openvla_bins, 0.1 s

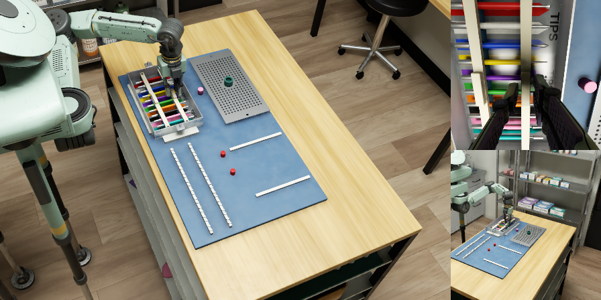R -179 -205 1693, -6 60 80, 91 -30 29, 21. Base. Camera 1289, 6 -61 -79

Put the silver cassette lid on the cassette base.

128 128 128 128 128 128 45 128 128 128
